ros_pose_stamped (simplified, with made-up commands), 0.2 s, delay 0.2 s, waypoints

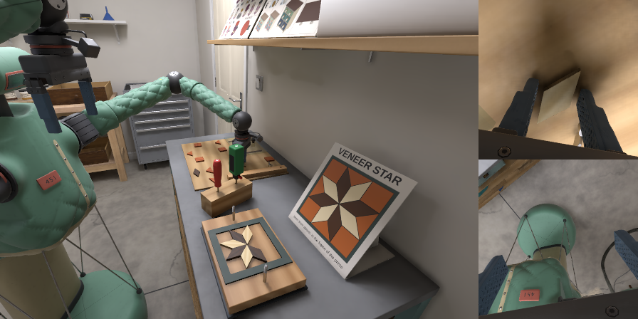R 429 -204 411, 0 0 -100, 0 -100 0, 110. L 776 339 25, 0 0 -100, -41 -91 0, 41. Camera 783 -668 553, -2 89 -45, 100 2 0
right_pose: {position: {x: 0.4288, y: -0.2036, z: 0.4105}, orientation: {x: 1.000, y: 0.000, z: -0.001, w: 0.001}}
right_gripper: {position: 0.1100}
left_pose: {position: {x: 0.7755, y: 0.3388, z: 0.0250}, orientation: {x: 0.978, y: -0.208, z: 0.000, w: 0.000}}
left_gripper: {position: 0.0410}

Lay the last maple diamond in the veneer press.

right_pose: {position: {x: 0.4296, y: -0.2031, z: 0.4103}, orientation: {x: 1.000, y: 0.000, z: -0.001, w: 0.001}}
left_pose: {position: {x: 0.7757, y: 0.3389, z: 0.0249}, orientation: {x: 0.979, y: -0.203, z: -0.001, w: 0.000}}
left_gripper: {position: 0.0010}
